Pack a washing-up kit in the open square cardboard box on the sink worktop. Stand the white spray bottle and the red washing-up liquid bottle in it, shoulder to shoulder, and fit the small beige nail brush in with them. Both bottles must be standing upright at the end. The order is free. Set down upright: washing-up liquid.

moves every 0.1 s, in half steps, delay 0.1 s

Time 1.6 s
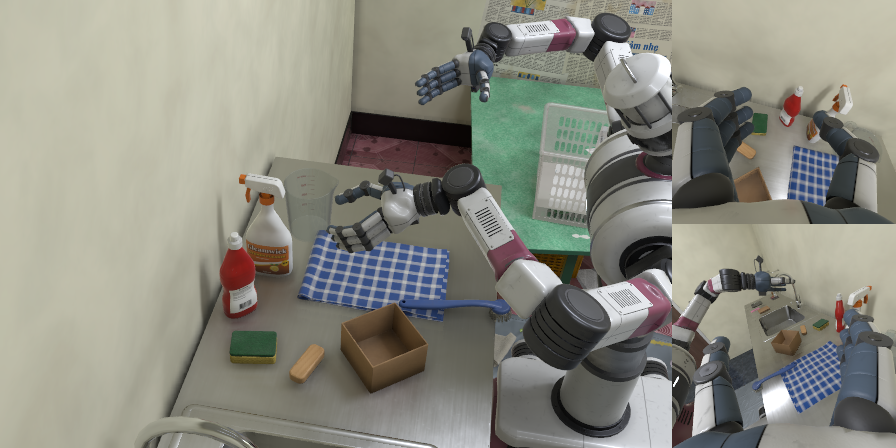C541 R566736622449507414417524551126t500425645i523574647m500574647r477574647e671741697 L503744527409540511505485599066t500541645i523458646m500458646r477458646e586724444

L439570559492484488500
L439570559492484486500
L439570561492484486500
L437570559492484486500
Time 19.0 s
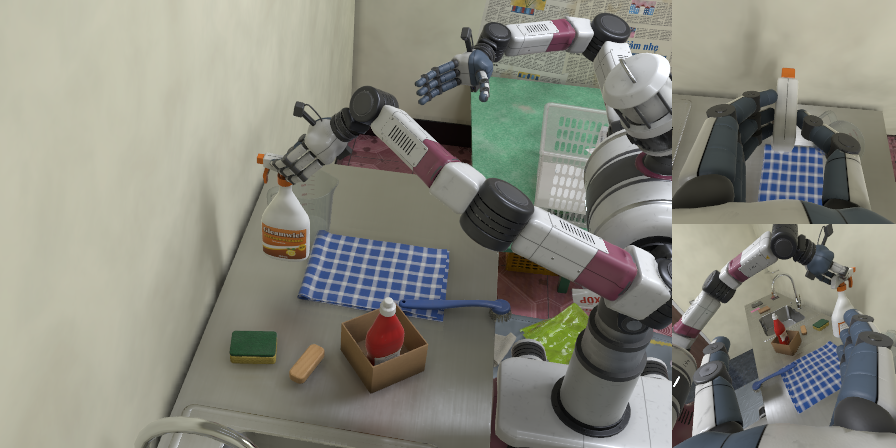C541 R566736622450507414417524551126t500425645i523574647m500574647r477574647e671741697 L479746571427568512516500599018t500520644i523484646m500484647r477484647e569722504

L575472425500474498500e521458426
L577488421500470498500
L579494421500468498500
L577498419500466498500
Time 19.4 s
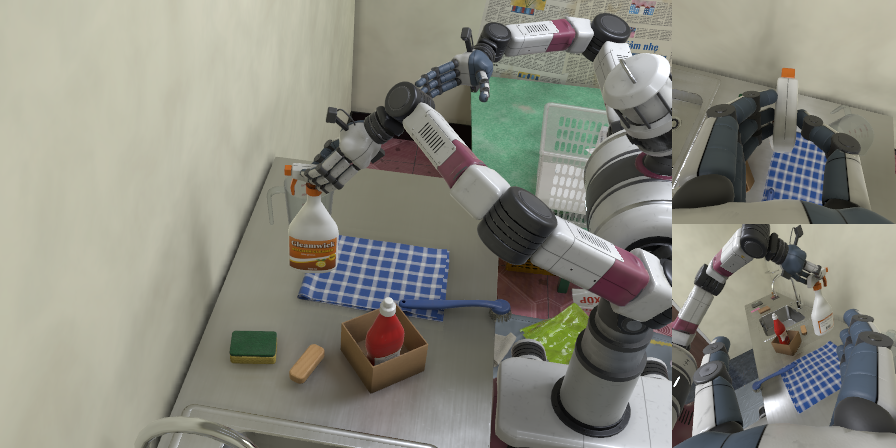C541 R566736622450507414417524551126t500425645i523574647m500574647r477574647e671741697 L494741555427568499498499600018t500520644i523484646m500484647r477484647e574713488

L577498419498466498500
L579496421498468498500
L579496421498468500500
L575496423500468500500
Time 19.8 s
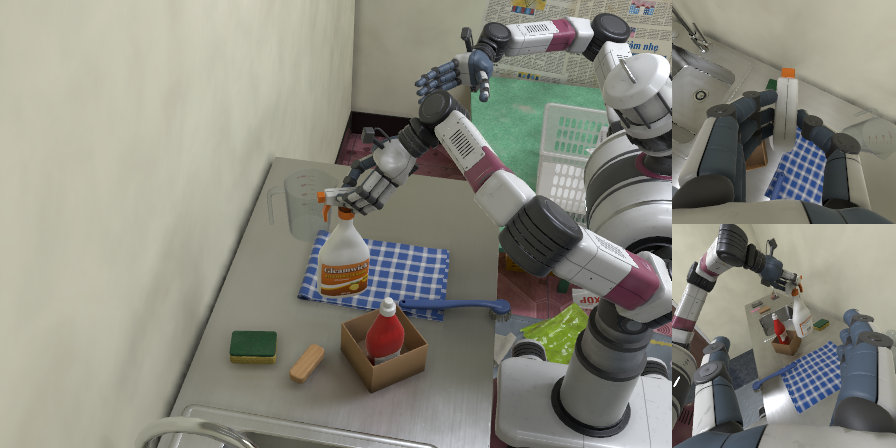C541 R566736622450507414417524551126t500425645i523574647m500574647r477574647e671741697 L510741538429568483476500597018t500520644i523484646m500484647r477484647e579707476

L569496427500468498500
L557496441500474498500
L540496460500482498500
L524496476500488498500
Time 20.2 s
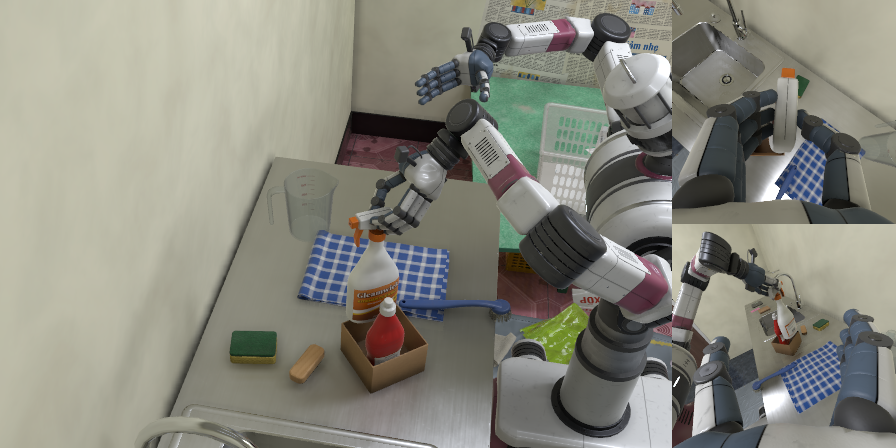C541 R566736622450507414417524551126t500425645i523574647m500574647r477574647e671741697 L523742524433568470458499591018t500520644i523484646m500484647r477484647e585704466

L514496486
L508498494498496500500
hold
hold
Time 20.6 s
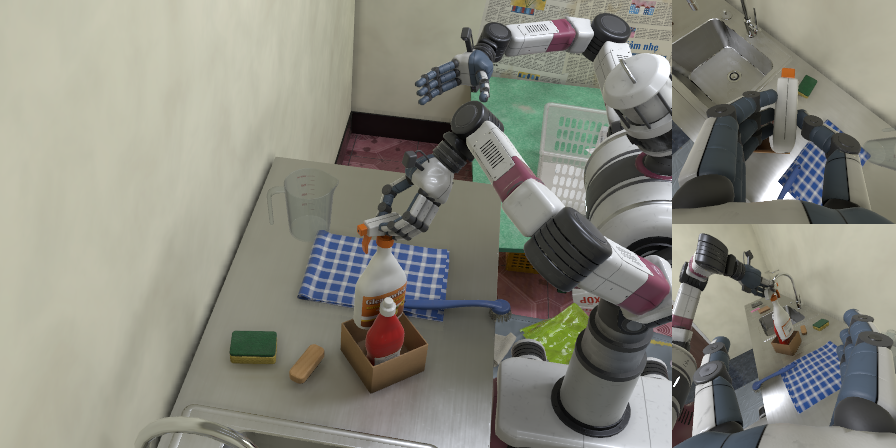C541 R566736622449507414417524551126t500425645i523574647m500574647r477574647e671741697 L526742521435568466454500589018t500520644i523484646m500484647r477484647e587704465

hold
hold
L502508498500498500500
L502526498500496500500
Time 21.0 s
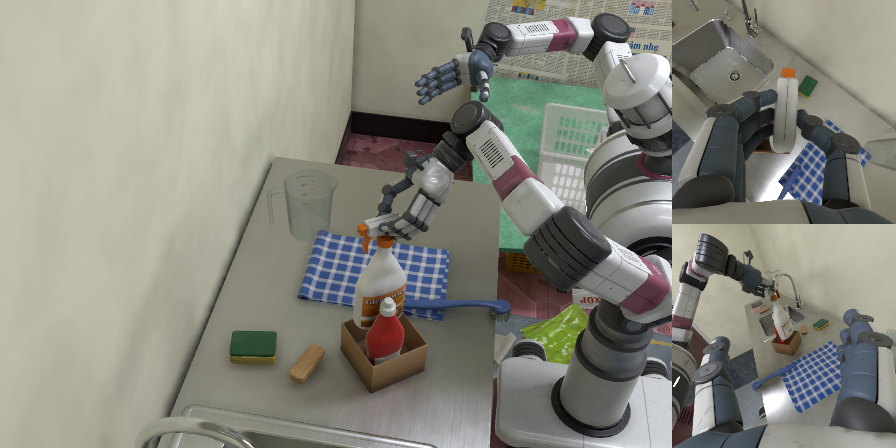C541 R566736622449507414417524551126t500425645i523574647m500574647r477574647e671741697 L526742521435568466454500589018t500520644i523484646m500484647r477484647e587704465

L502546498
L502560500e480526496
L502568500
L500570502
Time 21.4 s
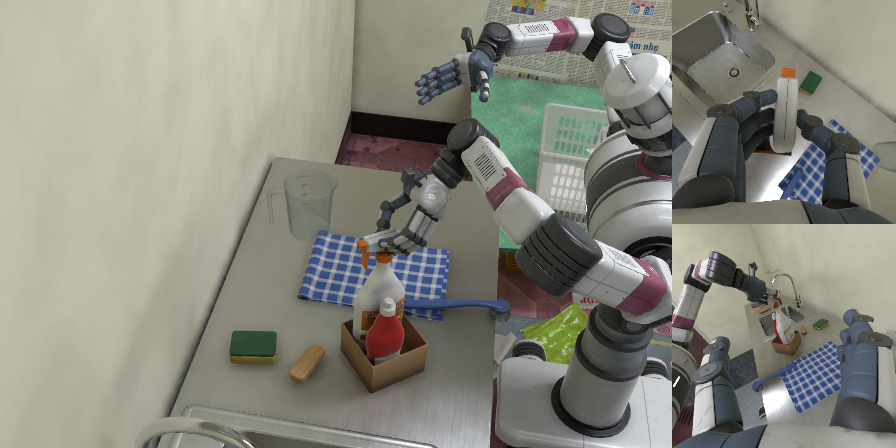C541 R566736622449507414417524551126t500425645i523574647m500574647r477574647e671741697 L526753521436568465452500588018t500520644i523484646m500484647r477484647e584707465

L500560502
L502548504
L504532502
L502520502
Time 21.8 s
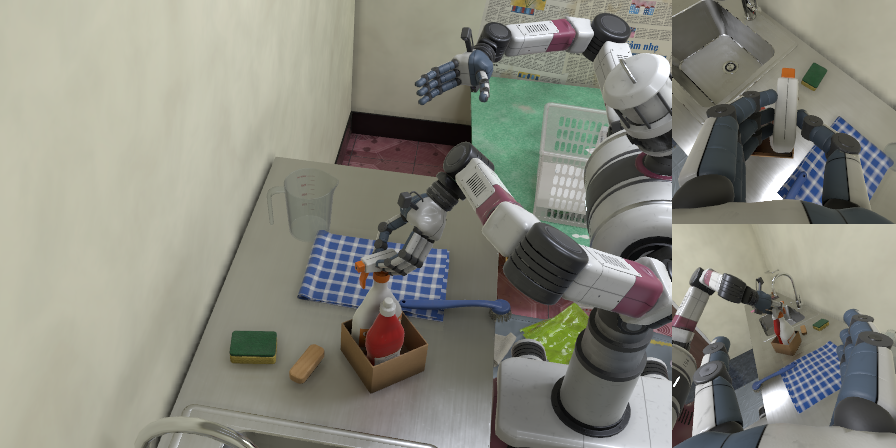C541 R566736622449507414417524551126t500425645i523574647m500574647r477574647e671741697 L525766521436568465452500588018t500520644i523484646m500484647r477484647e580712465

L502506500
hold
L502498500
hold
hold
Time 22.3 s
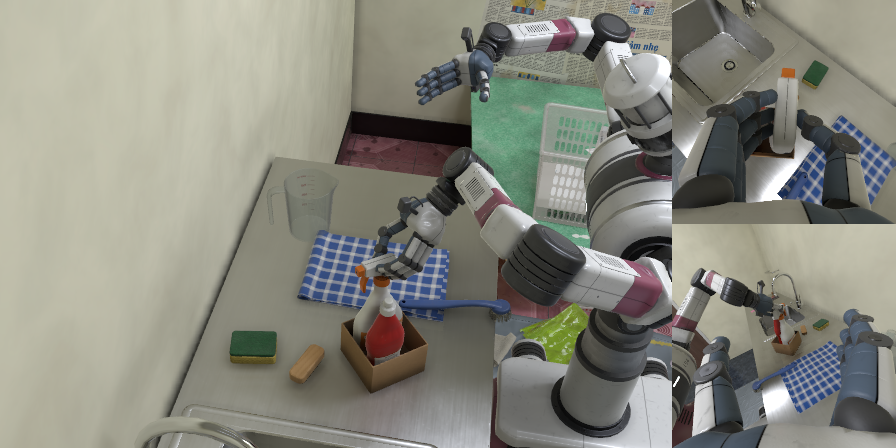C541 R566736622449507414417524551126t500425645i523574647m500574647r477574647e671741697 L525767521436568465452500588018t500520644i523484646m500484647r477484647e579713465

L502502500t500484494i500505499m500511496r500505498
Lt500496501i500491503m500495502r500493503
Lt500524507i500451503m500472505r500454503
L500502500t500547504i500425490m500456504r500430493
Lt500552500i500431483m500454499r500428482
Lt500540494i500462484m500468495r500459484
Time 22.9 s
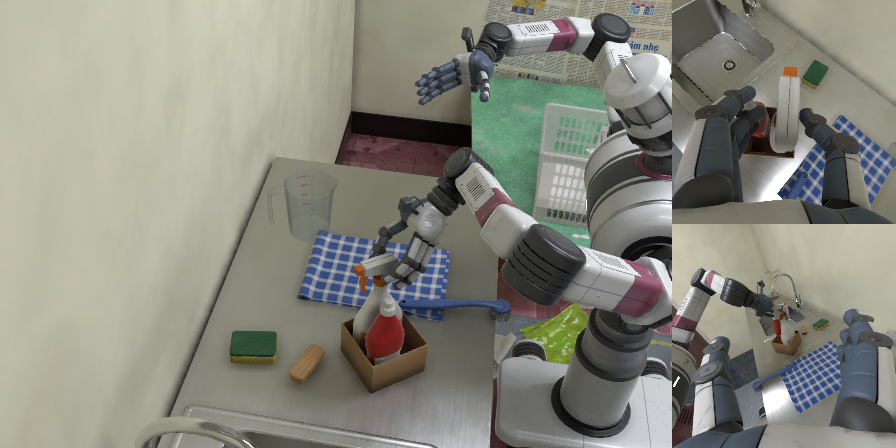C541 R566736622449507414417524551126t500425645i523574647m500574647r477574647e671741697 L526768521436568465452500588056t500536651i523444652m500461652r477447652e579713465

Li500485490m500480495r500482489
Li500489492m500490497r500491493
Lt500505498r500491492
L506492504t500494499i500493495m500508499r500493494
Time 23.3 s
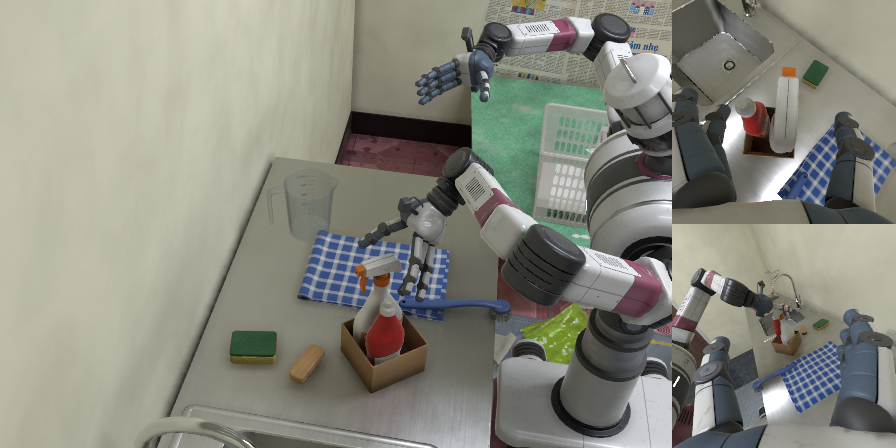C541 R566736622449507414417524551126t500425645i523574647m500574647r477574647e671741697 L525768521436568465452500588126t500573646i523404634m500428647r477404635e579713465

L518480508t500489499m500511499
L526462508504498498500m500510499
L526442500508494492500t500491499m500510499
L502440474512488486500t500493500m500512500
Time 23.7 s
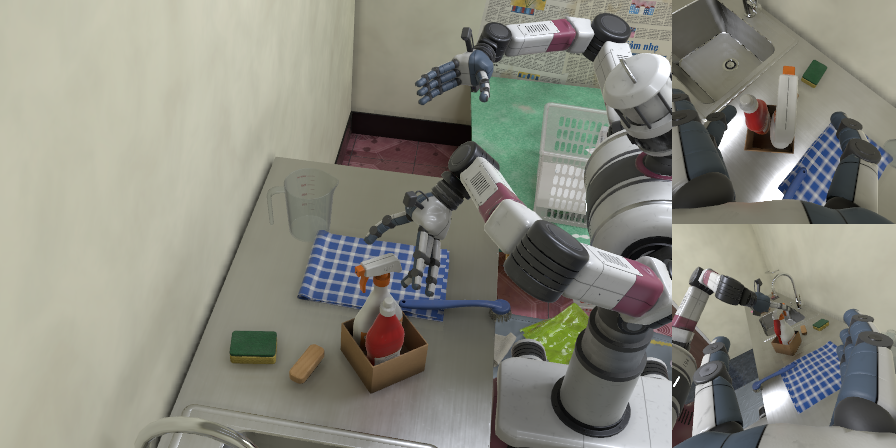C541 R566736622449507414417524551126t500425645i523574647m500574647r477574647e671741697 L529764522436569465452500588109t500565645i523399630m500437647r477398629e581711465

L467458444518484480500t500493500m500512500
L437478423520482478500t500493500m500513500
L425490417520482478500t500493500m500512500
L425500421520482478500t500493500m500505500
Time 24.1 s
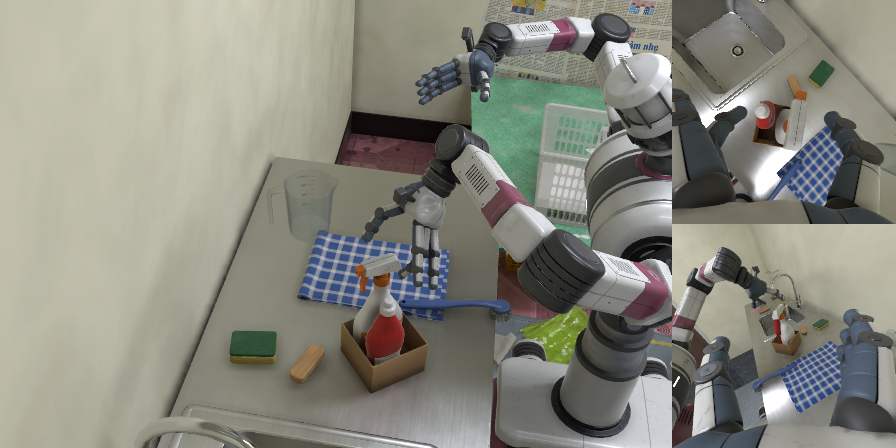C541 R566736622449507414417524551126t500425645i523574647m500574647r477574647e671741697 L524755513449580468443496582089t500557645i523399630m500451646r477397629e584711458

L425512429522480478500t500492500m500505500e482538486
L425536445522480478500t500491500m500504500
L428562463520480478500t500491500
L436580485518482480500t500499500m500501500
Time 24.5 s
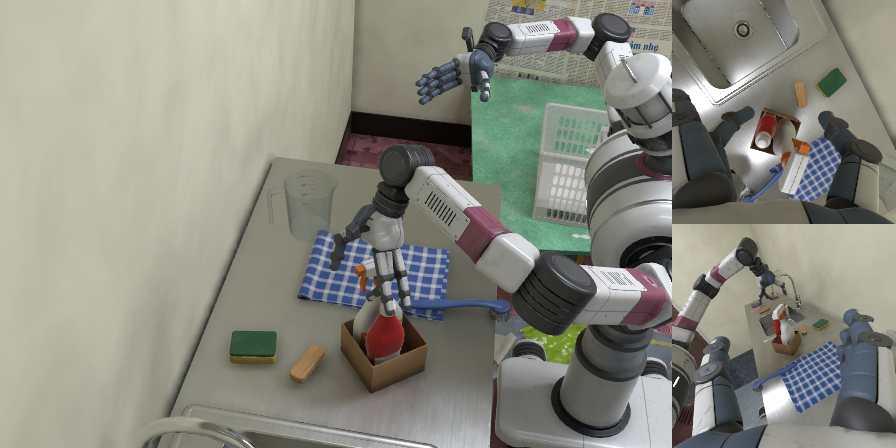C541 R566736622449507414417524551126t500425645i523574647m500574647r477574647e671741697 L508758498468592477431495572073t500550645i523399630m500458646r477397629e581718455

L444592503518484482500t500496500i500500499m500512499r500502502
L450598513518486484500t500500499i500499499m500501500r500500501
L450600515516486484500t500497499i500498498
L450600513516486484500t500496500
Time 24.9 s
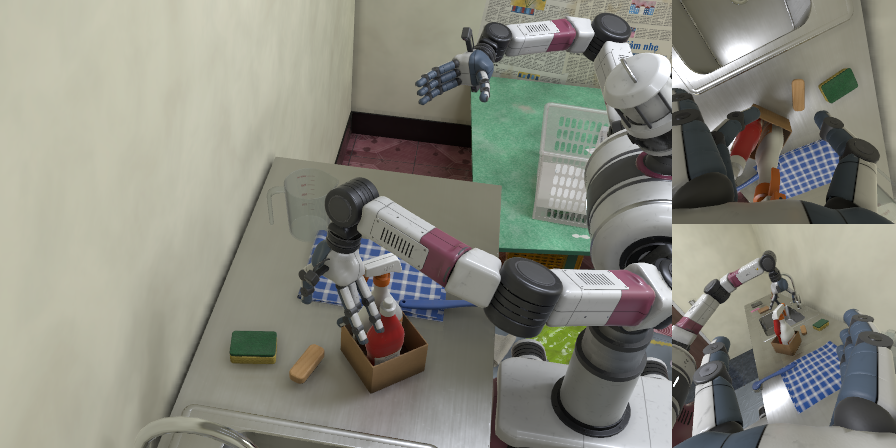C541 R566736622449507414417524551126t500425645i523574647m500574647r477574647e671741697 L497776497484598487422496563062t500545645i523401632m500465646r477398630e572728463

L452600513516486484500t500496500i500496496
L460598512514488486500r500499499
L470598510510490490500
L480586506506494496500
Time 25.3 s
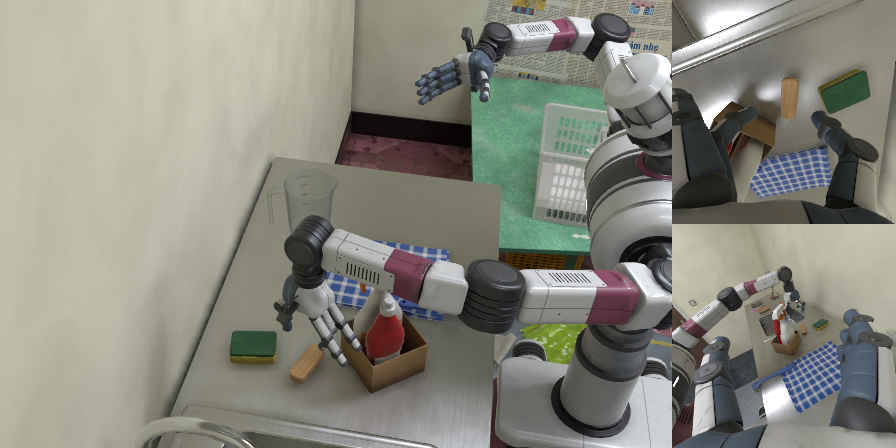C541 R566736622449507414417524551126t500425645i523574647m500574647r477574647e671741697 L487797500498600497416499554063t500542645i523400631m500461646r477399631e564742476

L490564504r500498498
L498538502500500500500
L500516500
hold
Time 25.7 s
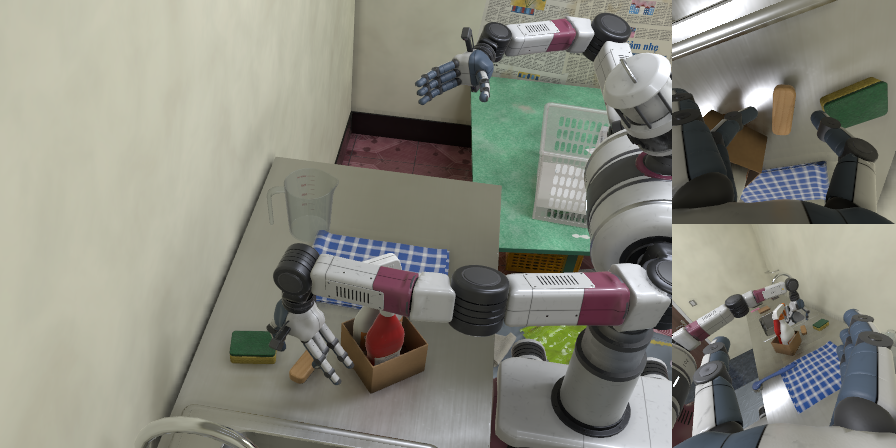C541 R566736622449507414417524551126t500425645i523574647m500574647r477574647e671741697 L485811501500600500415500552062t500541645i523400632m500461646r477399631e562751482

hold
L500500500
L500502500t500496500i500497497m500504500r500498498
L500516500t500495500m500505500
L500532500t500495500
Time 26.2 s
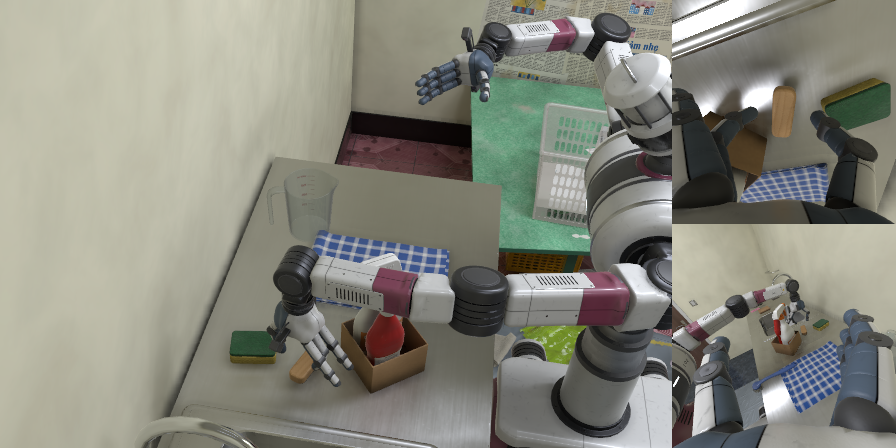C541 R566736622449507414417524551126t500425645i523574647m500574647r477574647e671741697 L485812501500600500415500552060t500540645i523400632m500463646r477399631e562751482

L500546500t500495500i500497497m500505500
L500552500t500495500m500505500
L500544500t500495500m500505500
L500532500t500495500m500505500
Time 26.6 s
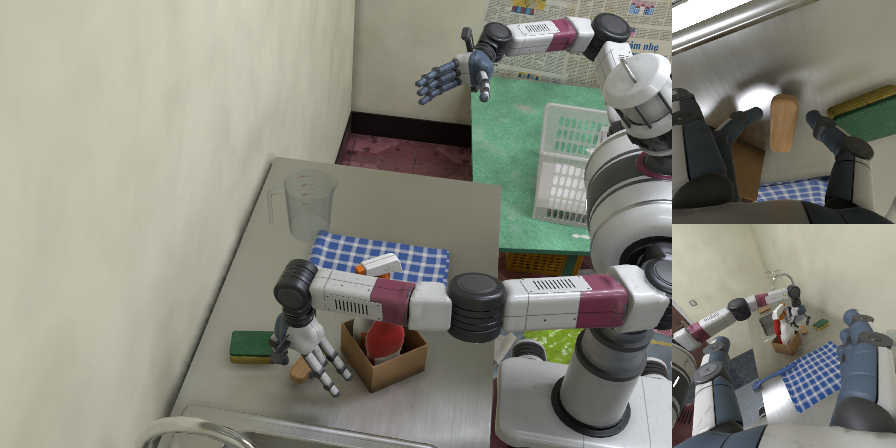C541 R566736622449507414417524551126t500425645i523574647m500574647r477574647e671741697 L485822501500600500415500552049t500535645i523401632m500468647r477400631e561755482

L500516500t500495500m500505500
Lt500495500m500505500
L500502500t500495500m500505500
Lt500495500m500505500
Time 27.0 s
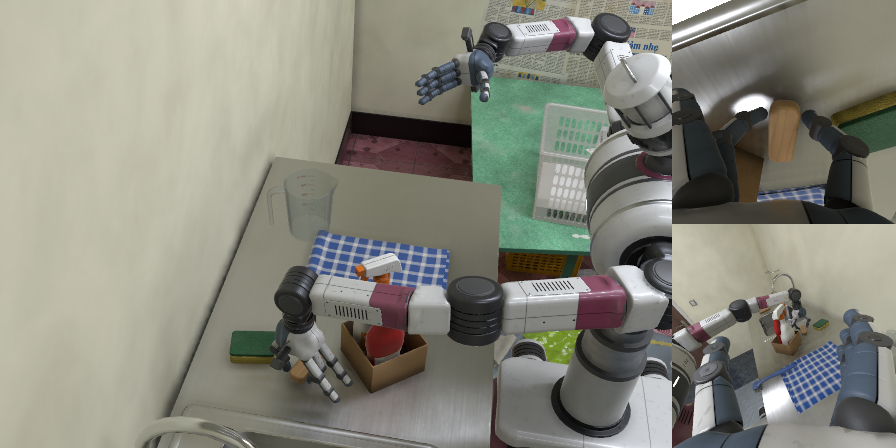C541 R566736622449507414417524551126t500425645i523574647m500574647r477574647e671741697 L485825501500600500415500552038t500530645i523401632m500474646r477400631e561757482

Lt500495500m500505500
Lt500499500m500501500
Lt500497499i500498498m500505498r500499499
Li500500499r500501501
Lt500496499i500501501m500506499r500503502
L500490500i500501501r500503502
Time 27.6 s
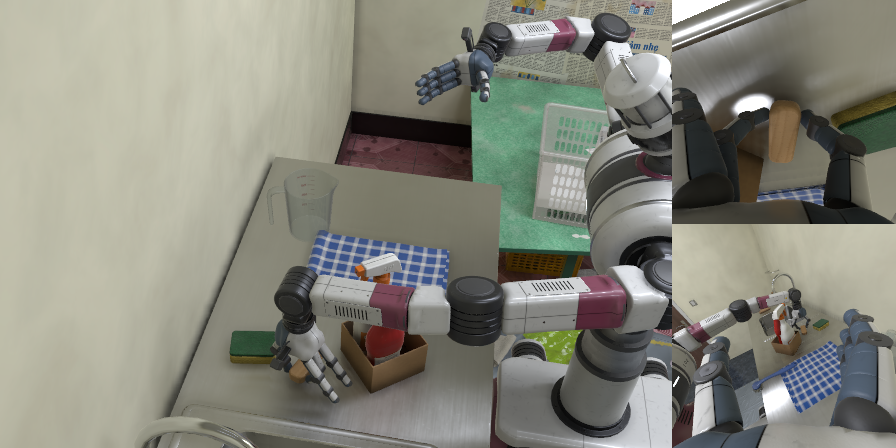C541 R566736622449507414417524551126t500425645i523574647m500574647r477574647e671741697 L485825501500600500415500552032t500527645i523403634m500477646r477401632e561758482

L500470502r500502502
L502444504r500505503
L506416508
L506398508
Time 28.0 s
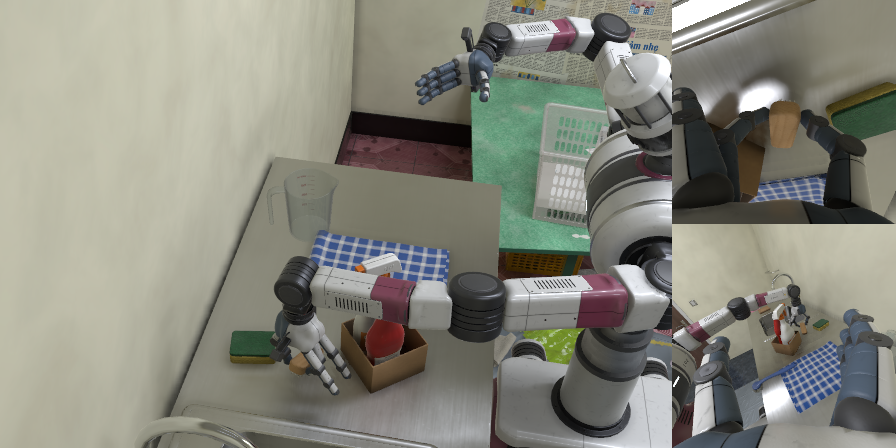C541 R566736622449507414417524551126t500425645i523574647m500574647r477574647e671741697 L485817502500600500415500552032t500527645i523404635m500477647r477406636e562754482

L506390508i500501500r500503502
L520394502498502502500
L544406493494506506500
L566418479490510510500i500504503
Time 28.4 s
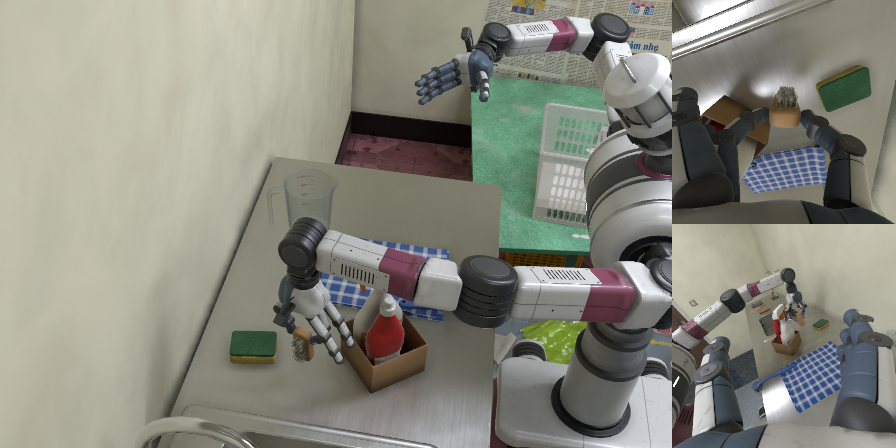C541 R566736623450507414417524551126t500425645i523574647m500574647r477574647e671741697 L488795503498600499415499553032t500527645i523405635m500477647r477409638e563743479

L582428471488514512500
L588434471488514514500
L590438469488514514500
L592438467486516512500
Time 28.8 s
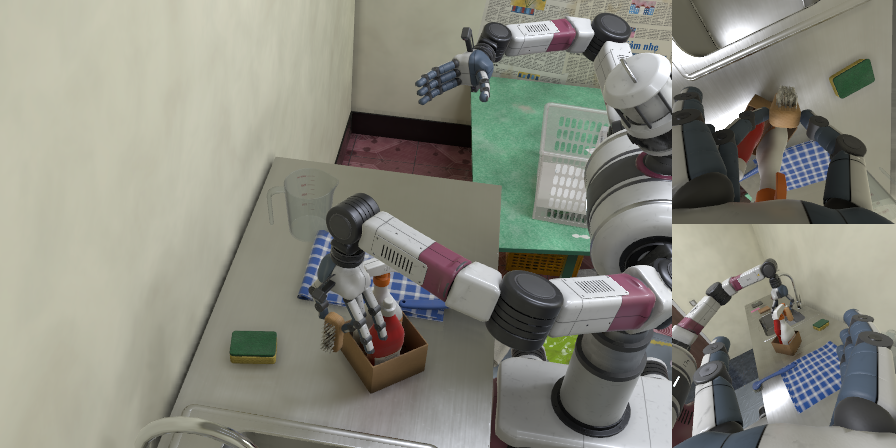C541 R566736622450507414417524550126t500425645i523574647m500574647r477574647e671741697 L504779497487599490421496561032t500527645i523409638m500477647r477410638e574730458

L592436467486516512500
L590434469486514512500e557486437
L590436469486514512500
L590438469486514512500
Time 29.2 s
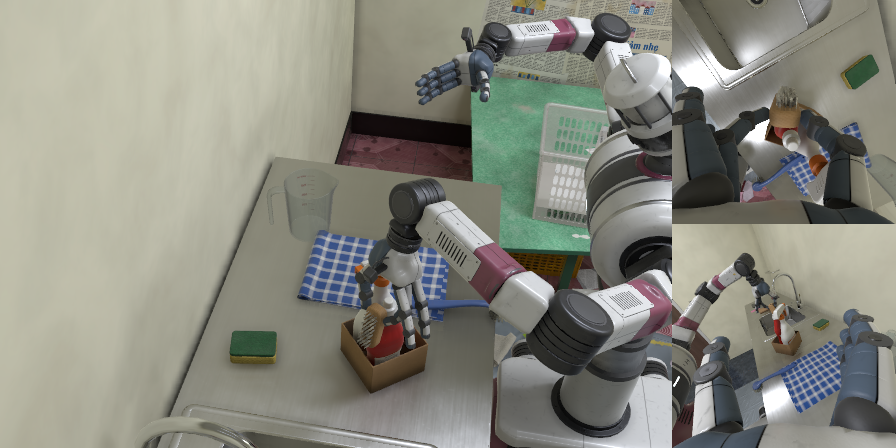C541 R566736622450507414417524550126t500425645i523574647m500574647r477574647e671741697 L523766490476595482428495570032t500527645i523409638m500477647r477410638e586725442

L590436469486516514500
L592436469486516514500e567480457
L594438471486516512500
L580464491486514512500
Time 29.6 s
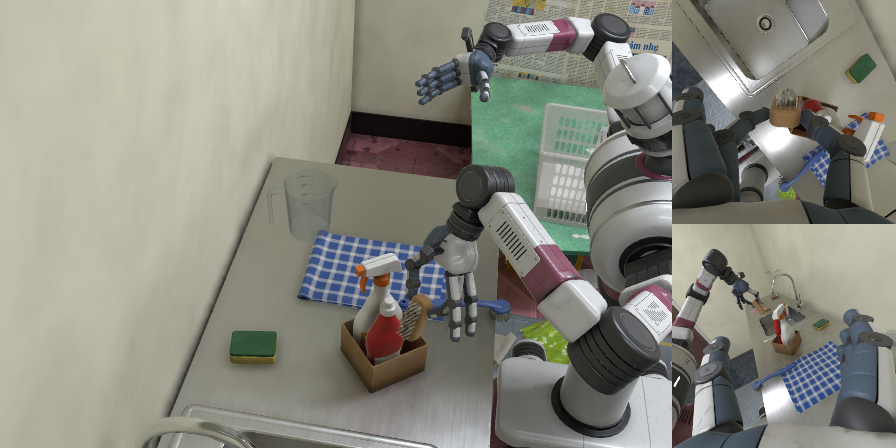C541 R566736622450507414417524550126t500425645i523574647m500574647r477574647e670741697 L542753484463590477437494578032t500527645i523409638m500477647r477410638e599722432

L552514529486514512500
L521558560486512512500
L499580574490510510500
L491586576492510506500
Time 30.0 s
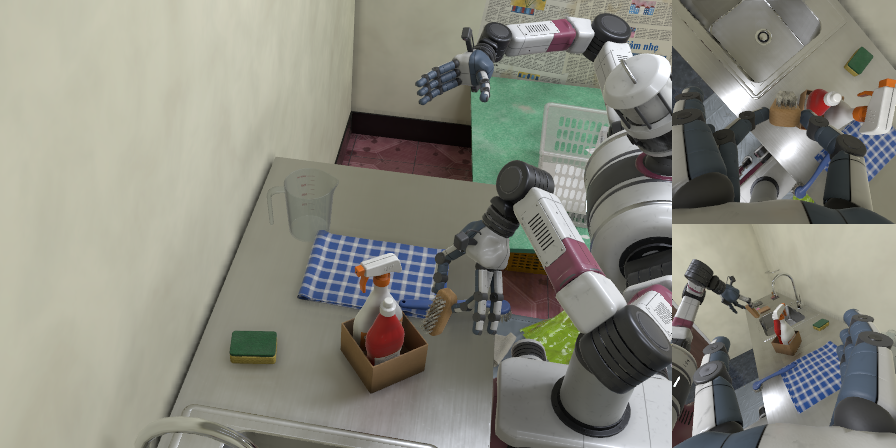C541 R566736622449507414417524551126t500425645i523574647m500574647r477574647e671742697 L551757491452583472445497584032t500527645i523409638m500477647r477410638e603720430

L489586576494510506500
L487584576494508506500
L487582574494508508500e433498575
L491572564496508506500e441506571
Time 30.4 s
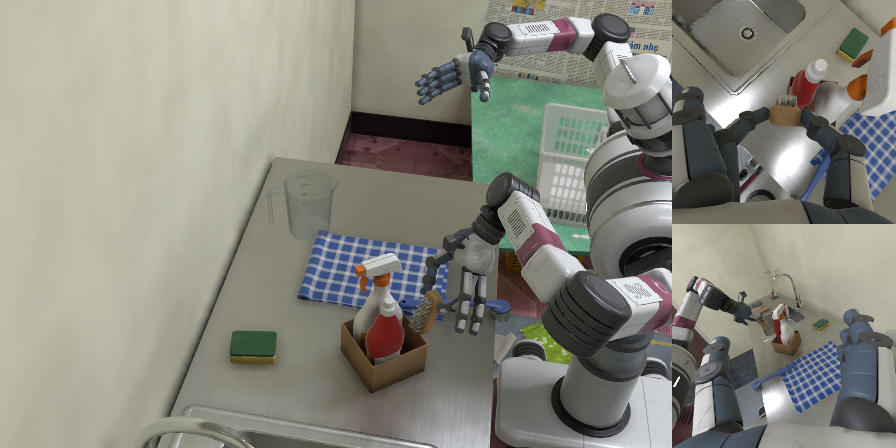C541 R566736622449507414417524551126t500425645i523574647m500574647r477574647e671742697 L549775506447579470450499587032t500527645i523409638m500477647r477410638e591716443

L493554548498506504500e457506555
L496534530498504502500e474506536
hold
hold
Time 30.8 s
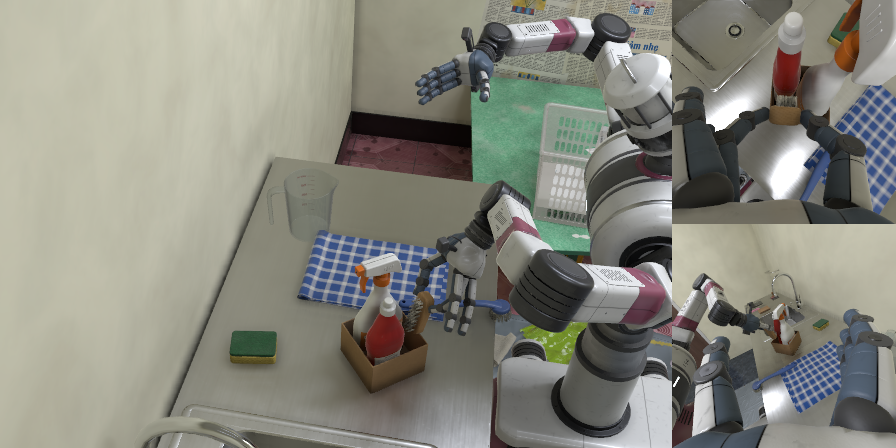C541 R566736622449507414417524551126t500425645i523574647m500574647r477574647e671741697 L547785515443577470454500589032t500527645i523409638m500477647r477410638e581717456

hold
hold
L496514498
L490530494
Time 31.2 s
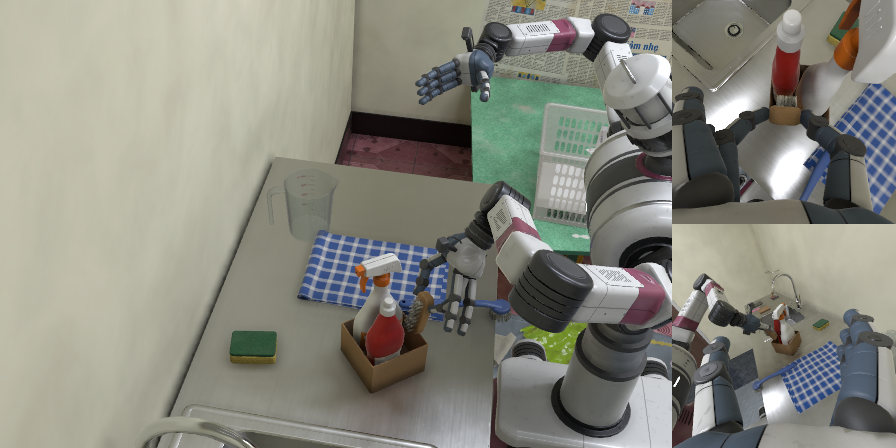C541 R566736622449507414417524551126t500425645i523574647m500574647r477574647e671742697 L547785515443577470454500589032t500527645i523409638m500477647r477410638e581717456

L482542488
L478546488
L482550492
L490554496
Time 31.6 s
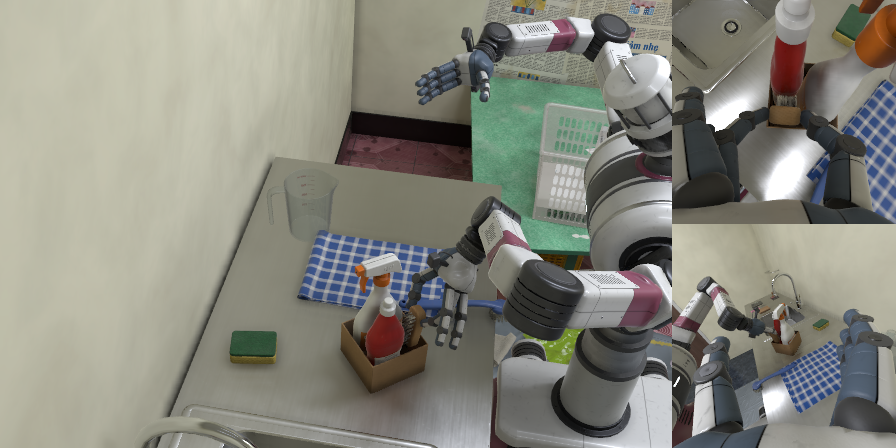C541 R566736622449507414417524551126t500425645i523574647m500574647r477574647e671742697 L544794513444577470454500589032t500527645i523409638m500477647r477410638e579721455

L496552498
L502548500
L502538500
L502526500
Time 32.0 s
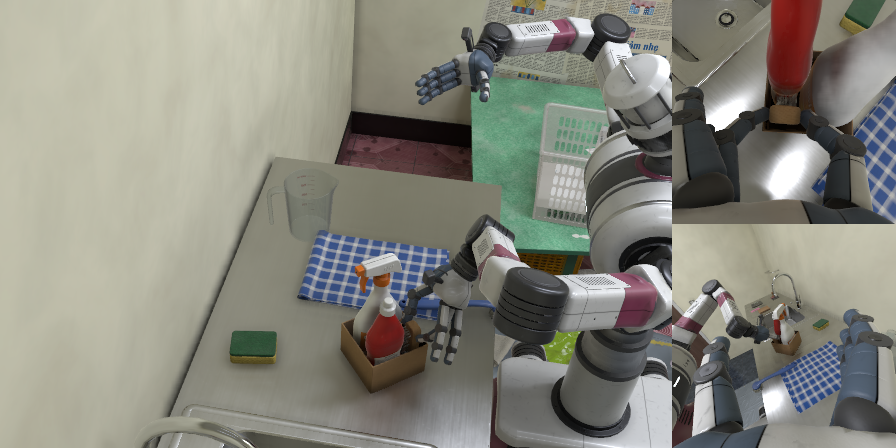C541 R566736622449507414417524551126t500425645i523574647m500574647r477574647e671742697 L543805513443577470454500589032t500527645i523409638m500477647r477410638e575726457

L500514500
hold
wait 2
Lt500498500m500503499
Lt500499500m500501500
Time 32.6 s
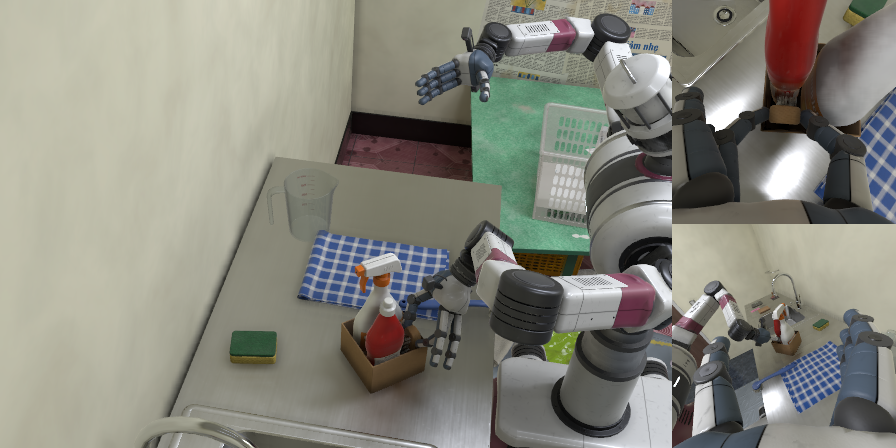C541 R566736622449507414417524551126t500425645i523574647m500574647r477574647e671742697 L543807513443577470454500589032t500527645i523409638m500477647r477410638e574728458

Lt500502500m500498500
Lt500503500m500497500
Lt500504500m500496500
Lt500506500i500496497m500493500r500496497
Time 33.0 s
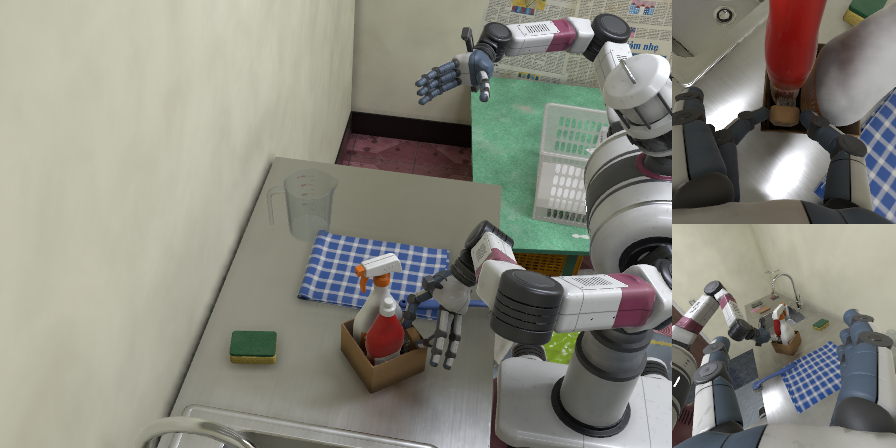C541 R566736622449507414417524551126t500425645i523574647m500574647r477574647e671742697 L543807513443577470454500589035t500528645i523409638m500475647r477410638e574728458

Lt500504500i500492494m500493500r500492494
Li500491493m500494500r500491493
Li500492494m500497500r500493495
Li500495496m500500499r500495496
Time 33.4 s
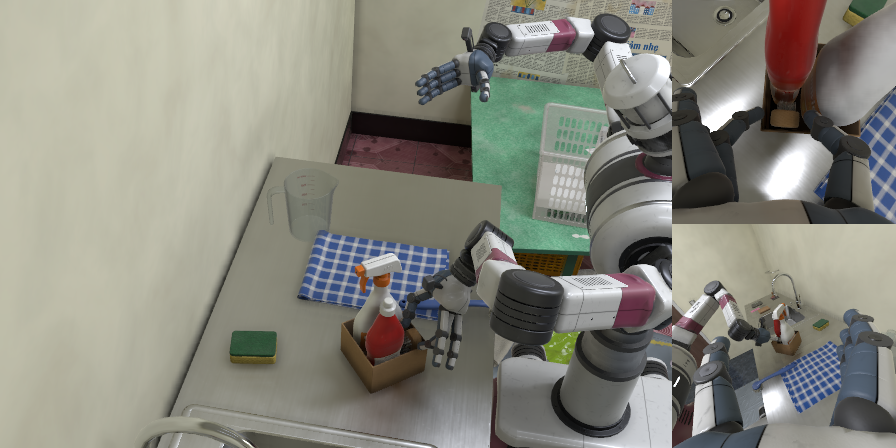C541 R566736622449507414417524551126t500425645i523574647m500574647r477574647e671742697 L543807513443577470454500589046t500533645i523403634m500468647r477404634e574728458

Lm500501500r500496497
Li500499499
L506492504
L514482508
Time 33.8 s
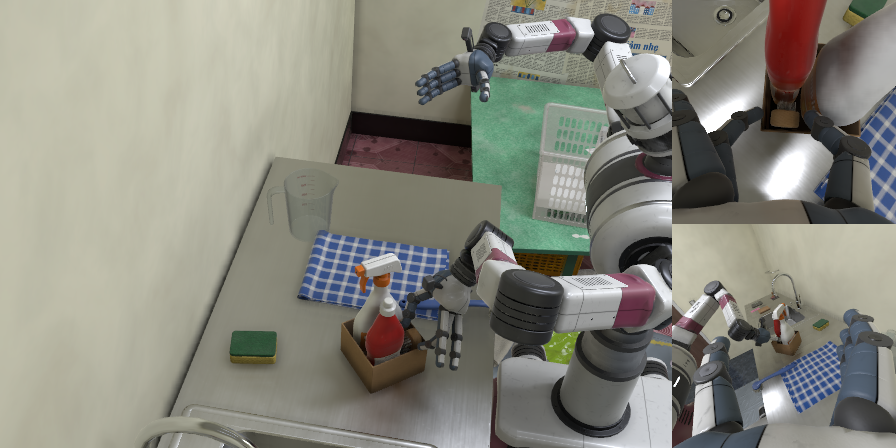C541 R566736622449507414417524551126t500425645i523574647m500574647r477574647e671742697 L543807513443577470454500589047t500533645i523398630m500468647r477398629e574728458

L526464514i500498498e504484506
L538446520
L546432525
L552424527i500497497
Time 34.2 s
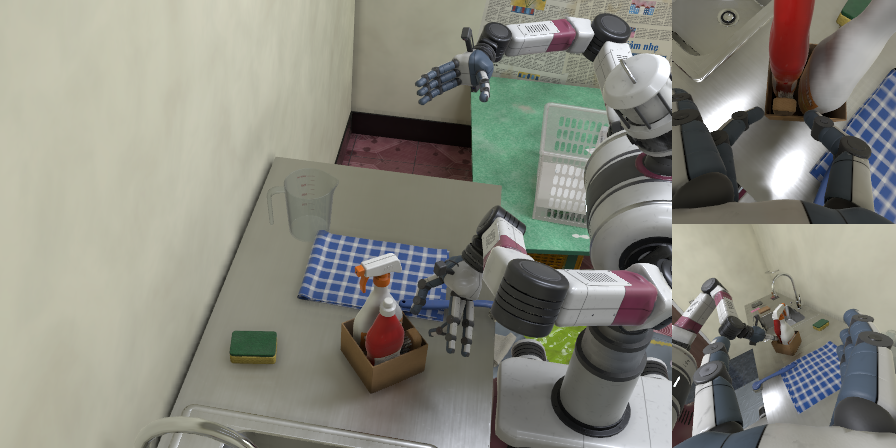C541 R566736622449507414417524551126t500425645i523574647m500574647r477574647e671742697 L549798516443577471454500589047t500533645i523400631m500468647r477397629e575725459

L552422527
L548424525
L540436520
L530452516
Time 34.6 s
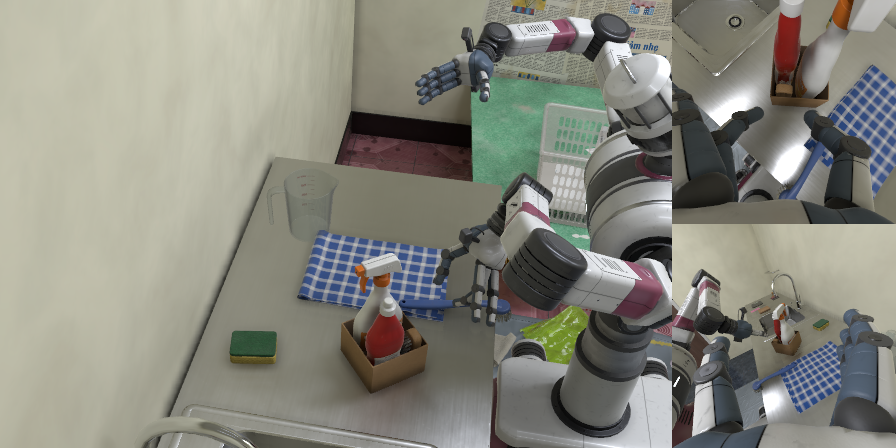C541 R566736622450507414417524551126t500425645i523574647m500574647r477574647e671742697 L560782521443577471454500589047t500533645i523400631m500468647r477397629e580713464

L518472510
L506488504e510484506
hold
hold
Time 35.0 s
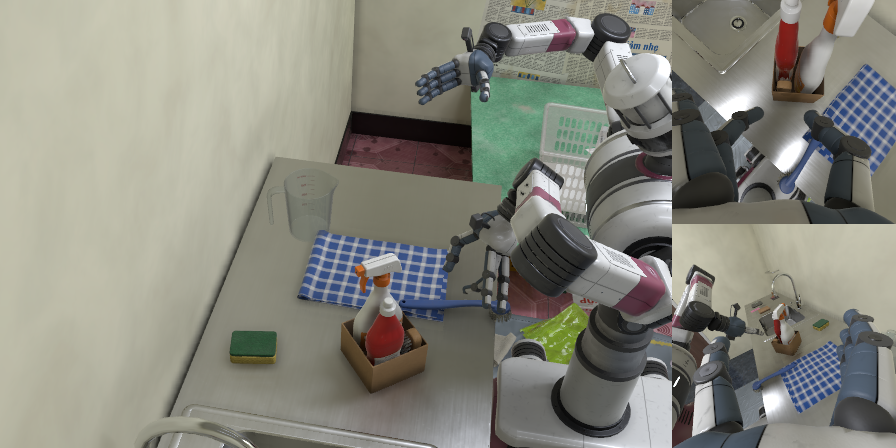C541 R566736622449507414417524551126t500425645i523574647m500574647r477574647e671742697 L563777523443577470454500589047t500533645i523400631m500468647r477397629e582708466

hold
hold
hold
hold
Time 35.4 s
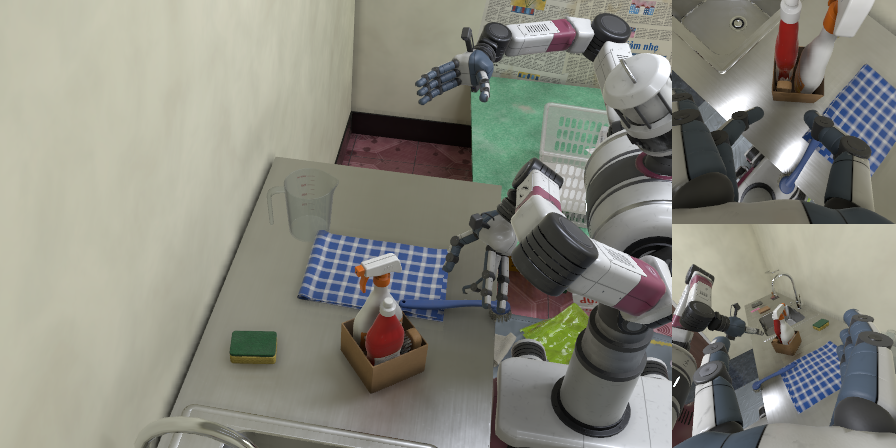C541 R566736622449507414417524551126t500425645i523574647m500574647r477574647e671741697 L563777523443577470454500589047t500533645i523400631m500468647r477397629e583708466

hold
hold
hold
hold
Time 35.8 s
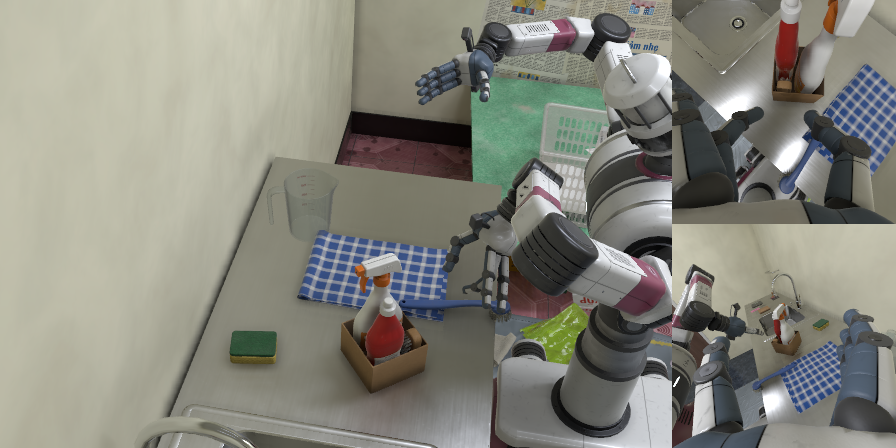C541 R566736622449507414417524551126t500425645i523574647m500574647r477574647e671741697 L563777523443577470454500589047t500533645i523400631m500468647r477397629e583708466

done
